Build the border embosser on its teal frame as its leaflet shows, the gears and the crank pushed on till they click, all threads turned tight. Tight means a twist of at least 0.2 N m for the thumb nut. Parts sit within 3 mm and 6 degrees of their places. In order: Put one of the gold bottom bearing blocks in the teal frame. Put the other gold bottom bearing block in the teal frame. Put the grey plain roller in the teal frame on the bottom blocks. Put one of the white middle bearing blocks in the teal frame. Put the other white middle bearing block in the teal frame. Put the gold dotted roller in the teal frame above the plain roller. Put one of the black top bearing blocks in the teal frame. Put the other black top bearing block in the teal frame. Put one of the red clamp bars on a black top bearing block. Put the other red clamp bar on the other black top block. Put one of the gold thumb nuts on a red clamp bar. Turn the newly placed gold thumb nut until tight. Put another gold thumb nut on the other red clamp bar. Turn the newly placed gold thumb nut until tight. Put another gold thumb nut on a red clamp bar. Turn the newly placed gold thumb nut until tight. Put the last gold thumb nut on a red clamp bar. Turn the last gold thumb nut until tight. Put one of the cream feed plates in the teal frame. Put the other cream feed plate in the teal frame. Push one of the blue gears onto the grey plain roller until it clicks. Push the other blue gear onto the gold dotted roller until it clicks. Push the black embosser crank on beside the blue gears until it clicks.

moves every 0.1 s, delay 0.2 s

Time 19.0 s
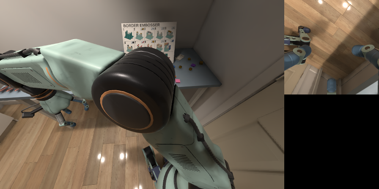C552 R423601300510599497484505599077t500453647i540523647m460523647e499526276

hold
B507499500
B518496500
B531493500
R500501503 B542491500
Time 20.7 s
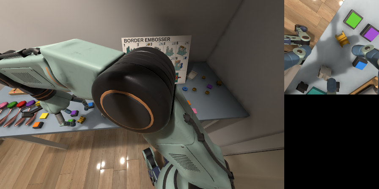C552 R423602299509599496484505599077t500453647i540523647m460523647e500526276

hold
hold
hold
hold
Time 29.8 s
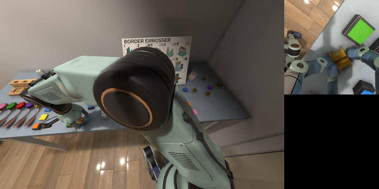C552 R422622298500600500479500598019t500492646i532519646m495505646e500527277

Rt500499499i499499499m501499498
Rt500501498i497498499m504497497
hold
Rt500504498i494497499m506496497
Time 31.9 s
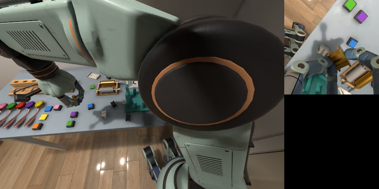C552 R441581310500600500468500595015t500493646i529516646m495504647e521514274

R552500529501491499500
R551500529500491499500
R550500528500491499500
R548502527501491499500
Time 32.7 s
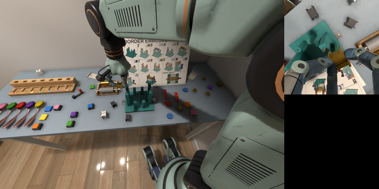C552 R482583332500600500446500584015t500493646i529516646m495504647e541507269

R503515502501499500500
R500509500
hold
R500500500
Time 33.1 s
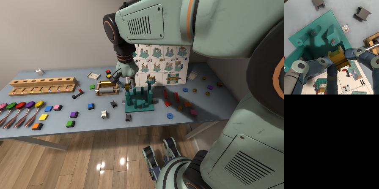C552 R485590334500600501445500583015t500493646i529516646m495504647e541507269

hold
R500500500
R498501499499501498500
R497502499499503497500
R497502499499503497500
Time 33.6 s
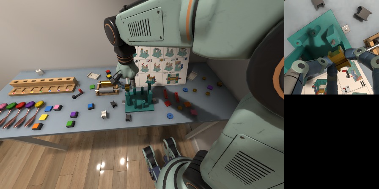C552 R484590334502600500446501584015t500493646i529516646m495504647e540508270

R498501499
hold
R500500500
hold
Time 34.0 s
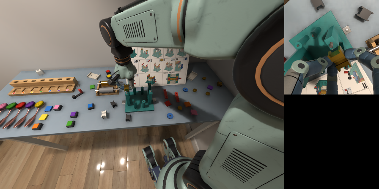C552 R484591333504600499447503585015t500493646i529516646m495504647e539508271

hold
R500501500
R500502500499500500500
R500503500
R500503500
R500503500
R500503500
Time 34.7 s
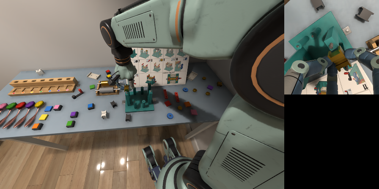C552 R484592333504600499447504585015t500493646i529516646m495504647e539508271

R500502500
hold
hold
R500506500
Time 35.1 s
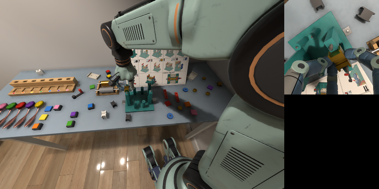C552 R484593333504600499447503585015t500493646i529516646m495504647e538508272

R500513500
R500519500
R500522500
R500523500
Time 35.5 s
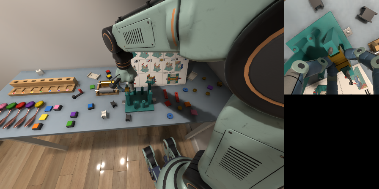C552 R484598333504600498447504585015t500493646i529516646m495504647e538509273

R500522500499500500500
R500518500
R500514500
R500510500
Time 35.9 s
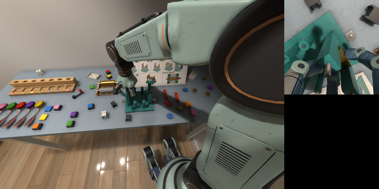C552 R484607333505600497448505585015t500493646i529516646m495504647e535510275

R500507500
R500505500
R500504500
hold
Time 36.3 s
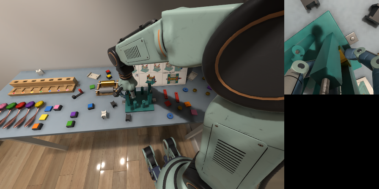C552 R484611333505600498447505585015t500493646i529516646m495504647e534511276

hold
Rm508494495
Rt500497500i496498499m500499498
Rt500481501i500501500m484508500
Rt500471501i503503501m474514500
Rt500474501i504503501m474515501
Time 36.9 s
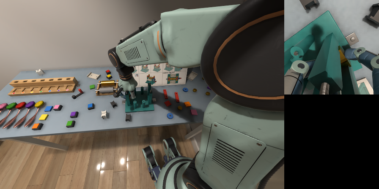C552 R484611333504600498447504585016t500491646i529516646m494504646e534511276

hold
Rt500489500i502501500m483512501
Rt500488501m482514502
R502502501500500500500t500487501m480516502
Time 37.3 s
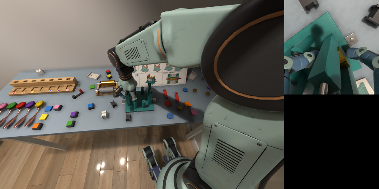C552 R484611333505600498448504585043t500471646i532519647m479509644e534511277

Rt500485502m479518503
Rt500484502m478519502
Rt500483502m478520502
Rt500482502m477521501
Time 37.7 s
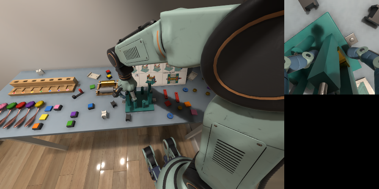C552 R483611333505600498448505586049t500469645i533519647m473509645e534511277

Rt500481502m478525501
Rt500480502m478527501
Rt500479503m482529501
R502502500t500473501i505503500m488526498
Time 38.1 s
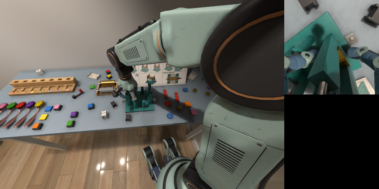C552 R484611333505600498449505586066t500466645i533519647m452519646e534511276

R502493498t500468500i508505500m492523497
R502482497t500468499m500515497
R503470495t500470498m506501500
R503460494t500473498i502501500m513486502
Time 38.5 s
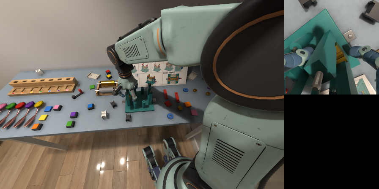C552 R484605334505600498448505585092t500453646i539523647m444542644e535510275

R502452497500500500500t500495500m514483503
R504447501500502500500t500516502
R518452504500507500500t500520502m506493501
R534462507499513499500t500515501
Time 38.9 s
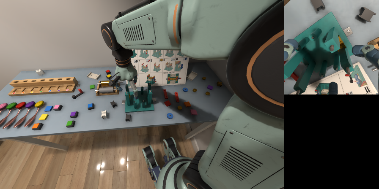C552 R486585333504600498450504587087t500442646i540523647m457526647e539508271

R546478511499518499500t500507500
R553492512499522499500
R556499512499523499500
R556500512499522498500
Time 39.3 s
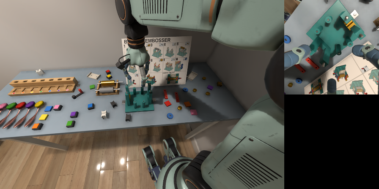C552 R503577337504600496472505596079t500453647i540523647m459524647e545506265

R556501513499522498500
R556501513498523498500
R557500513498523497500
R556500513499522497500
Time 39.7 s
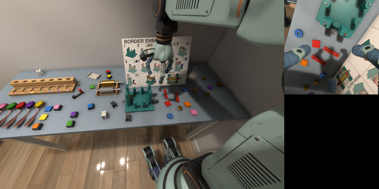C552 R528576343502600492506508599078t500453647i540523647m459524647e546505263

R556501513499523497500
R557501513499523497500
R557501513499523496500
R557501513499523496500
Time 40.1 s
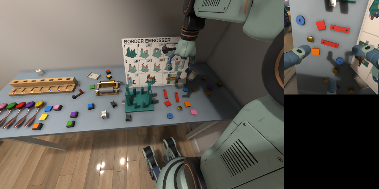C552 R552576348502599489539509592078t500453647i540523647m459524647e546506268

R556501513499522497500
R557501514499522496500
R558501514498523496500
R557501513498523496500
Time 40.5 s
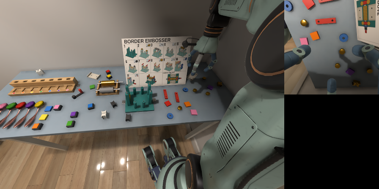C552 R577576354502599486568509573078t500453647i540523647m459524647e550510278

R556501513499522496500
R557501513499522495500
R557501513498522495500
R557501513498522495500
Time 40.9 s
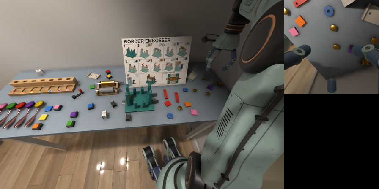C552 R605576360501599483591506542078t500453647i540523647m459524647e561516291

R556501513499522496500
R555504513499522496500
R550517512498520496500
R540532510499516496500
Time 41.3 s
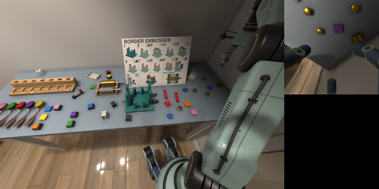C552 R626577364500598480599502514078t500453647i540523647m459524647e579530304

R523542506500509497500
R509545503500503498500
R502540501
R500531501
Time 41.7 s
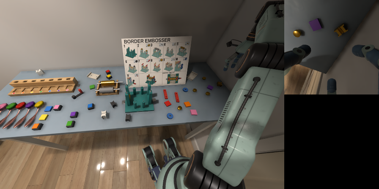C552 R637593367501598479600499498078t500453647i540523647m459524647e586539309

R500523501
R500517500
R500509500
hold
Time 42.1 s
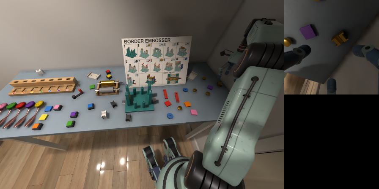C552 R638605367501598479600498498078t500453647i540523647m459524647e586539309

hold
R500500501503501497500t500506500i495497500m505497500
R501501502507502494500t500501500i498499500m502499500
R502501502511503491500t500505499i493496499m506496499
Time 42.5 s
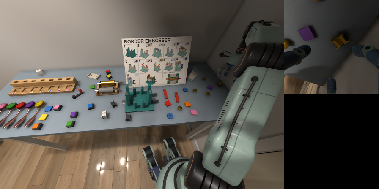C552 R638605367503598481600497498077t500454647i540523647m460524647e584537309

R502502503513503489500t500505500i496497500m504497500
R502505503512503490500t500505500i496497500m504497500
R501509503510502492500t500504500i496498500m504498500
R501511501506501495500t500501500i499499500m502499500
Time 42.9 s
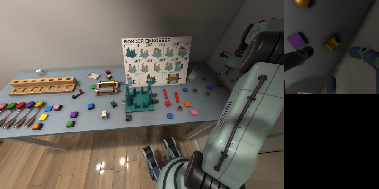C552 R639607369516599497598483491064t500460646i534520647m465520647e577528302

R500509500t500505499i494497499m506497499
R500506500t500503500i498499500m502499500
Ri496498499m504498499
Rt500499500i501500500m500500501
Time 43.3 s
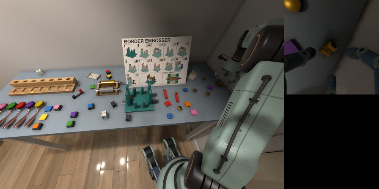C552 R639610369521598502597480489055t500464646i530517646m469518646e575526301

Rt500500501i501501500m499500500
R500501500
R500508500
R501516500
R501518500
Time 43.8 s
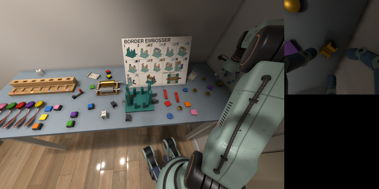C552 R639613369521598502597480489056t500464647i531518646m469518646e575526301

R500517501t500500499
R500514500
R500510500
R500507500
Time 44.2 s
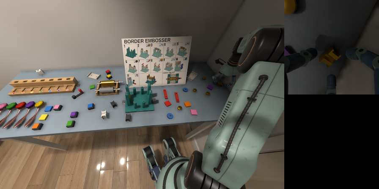C552 R639620369521598502597480489056t500464646i531518646m469518646e576528303

R500506500
hold
hold
Rt500503501i497498501m504498501
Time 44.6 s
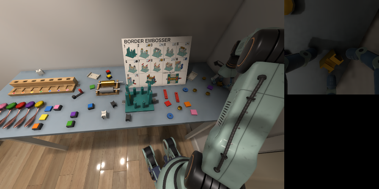C552 R639621369520598502597480489055t500465646i531518646m469518646e577528303

hold
Rt500504500i496498500m504498500
Rt500504501i495497500m505497500
Rt500504500i495497499m505497499
Rt500504500i496497500m505497500
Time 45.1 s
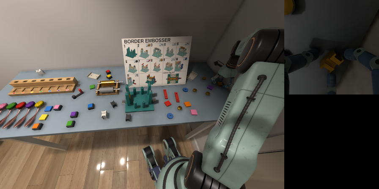C552 R639621369520598502597480489046t500469646i527516647m473515647e577529303

Rt500505500i496497500m505497500
Rt500505500i496498500m504498500
Rt500504500i496498500m505497500
Rt500505500i496498500m505497500
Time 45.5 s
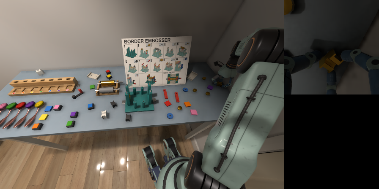C552 R639621369521598502597480489033t500476646i522512647m479512647e577529303

Rt500505500i496498500m505497500
Ri496498500m505497500
Rt500502499i497498499m504498498
Rt500504498i494497497m508495496
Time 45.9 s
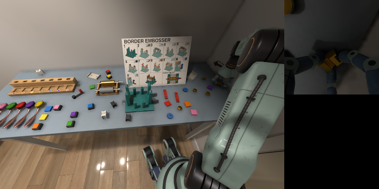C552 R639621369521598502597480489026t500479647i518510647m482511648e577529303

Rm508494495
Rt500507498i494498498m508494496
Ri496499499
Rm507494497
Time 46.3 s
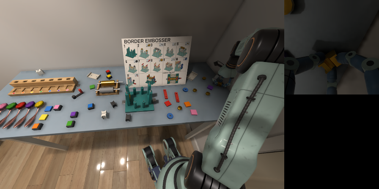C552 R639622369521598502597480489023t500479646i516509645m483510646e577529303

Rt500506498m507493497
hold
hold
R499492499
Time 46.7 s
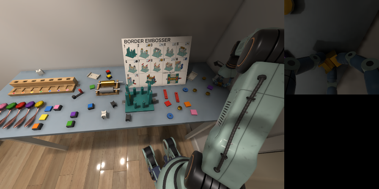C552 R639621369521598502597480489023t500480647i516509646m483510647e577529303

R498484497
R495481488
R491483477t500506497i497499499m507492496
R487490466
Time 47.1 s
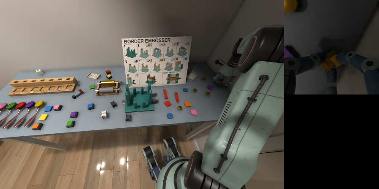C552 R638616367521598502597480489023t500480647i516509646m483510647e575525300

R484495459
R482498456
R482500456
R483503458i498499500
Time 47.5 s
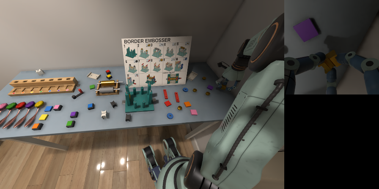C552 R631613348521598502597479489023t500480646i515509646m483510647e566516289

R485505462
R490510473
R494514483
R497514492
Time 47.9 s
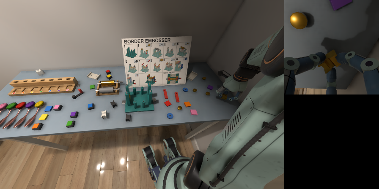C552 R625617334521598502597479489023t500480646i515509646m483510647e559510280

R499511497
R499507499
hold
R500500500
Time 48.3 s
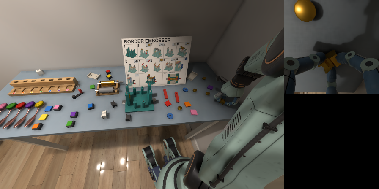C552 R625621332521598502597480489023t500480646i515509646m483510647e559511280

hold
hold
R500501500
R500503500i499499499
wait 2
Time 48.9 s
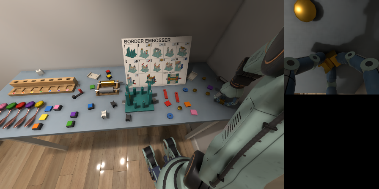C552 R625621332521598502597480489023t500480646i515509646m483510647e560511280

R500501500t500504499m505494497
Rt500501499i499500500m502498499
Rt500499500i501501500m499500500
Rt500497500i503502500m497501500
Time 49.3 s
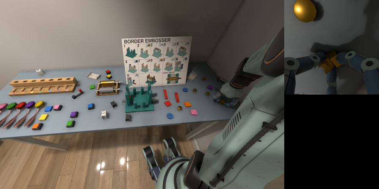C552 R625621332521598502597480489024t500479646i516509646m482510647e560511281

Rt500495500i505503500m496502500
Rt500482500i515508500m484509499
Rt500478500i515508500
Rt500477500m489506499
Rt500481501m496502500
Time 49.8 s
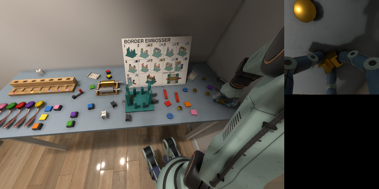C552 R625621332521598502597480489048t500469645i527515646m471517647e560511281

Rt500485501
R500501500t500480500i508505500m494504500
R500494500t500479501m493504500
R500484500t500482501
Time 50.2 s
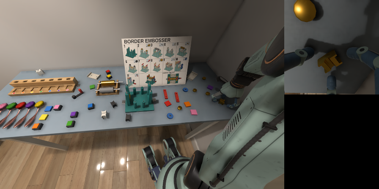C552 R625621332520598502597480489066t500455645i534519646m466520647e560511280

R500472500500501499500t500500501i504502500
R501465500500502500500t500511501
R505463499499508503500t500513501
R509466497499514506500t500509501
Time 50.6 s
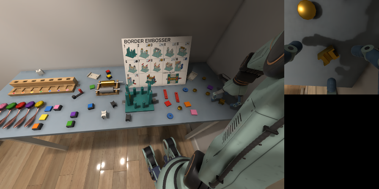C552 R625610332521598502597480488083t500444646i540523646m460523647e557509276

R511484497499516507500
R511501497499515506500t500502500
R507511498499510504500
R503512499
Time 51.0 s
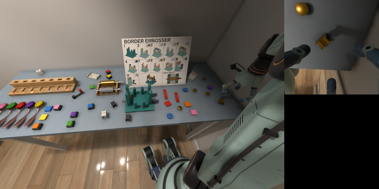C552 R628602331512599497595487470078t500453647i541523646m460523647e560510278

R500508500
R500503500500500500500
hold
hold
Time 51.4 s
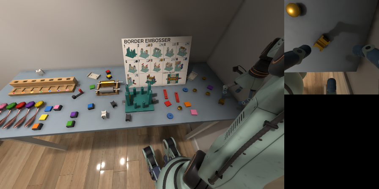C552 R629606330510599496593490464077t500453647i541523646m460523647e562511280

R500508500500504500500
R499517499500509500500
R498523498500512500500
R498525497500513500500
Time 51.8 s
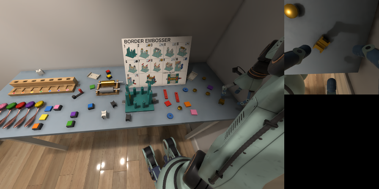C552 R629609330509599495590490458077t500453647i541523646m460523647e563511281

R499523498500510500500
R499519499500506500500
R500515500
R500511500
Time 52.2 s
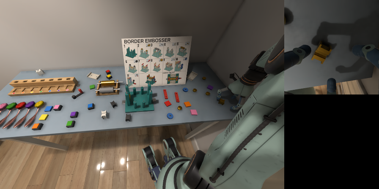C552 R629619329508599494583490445077t500453647i541523646m460523647e566513284

R500507500
R500507499
hold
Rt500504501i496498501m504498500
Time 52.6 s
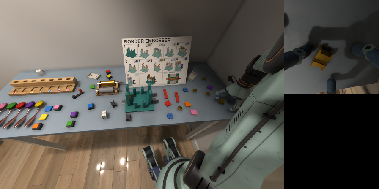C552 R629622330508600495583491445077t500454646i541523646m460523647e567514285

hold
Rt500505501i496498500m504498500
Ri495498500m504498500
Rt500505500i495497500m504497500
